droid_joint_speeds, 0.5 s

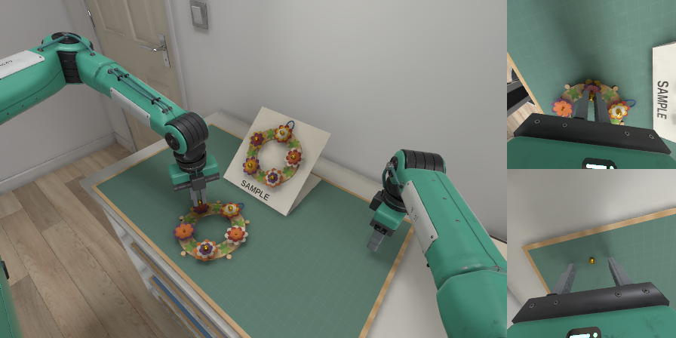R joints 84 32 -92 64 -93 83 -59, 744 -263 49, 0 0 -100, -100 -4 0, 64. L joints 93 36 -106 115 86 -77 -30, 495 120 63, 0 0 -100, 94 -34 0, 12. Torso joints 607. Base. Camera 266 -315 574, 53 54 -65, 72 -70 1

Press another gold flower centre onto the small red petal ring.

[0.00, 0.00, 0.00, 0.00, 0.00, 0.00, 0.00, 0.42, -0.02, 0.00, -0.01, -0.01, -0.02, 0.01, 0.00, 1.00, 0.000, 0.000, 0.000, 0.000]
